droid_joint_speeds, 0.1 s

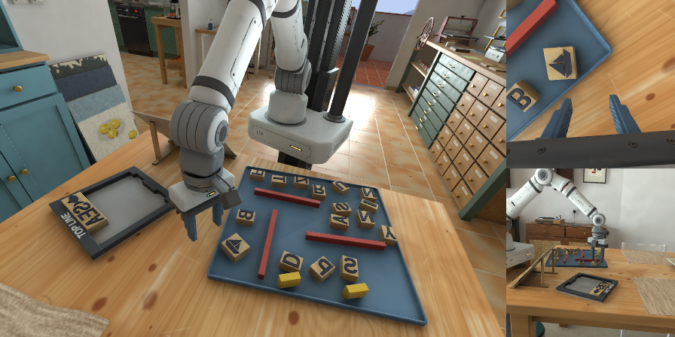R joints -14 42 90 0 48 -65, 642 141 67, 1 0 -100, 98 -19 1, 50. Torso joints 422. Base. Camera 865 386 460, -68 -43 -59, -58 81 8

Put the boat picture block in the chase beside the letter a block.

[-0.25, -0.02, 0.11, 0.07, -0.08, 0.28, 0.55, 0.000, 0.000, 0.000, 0.00]
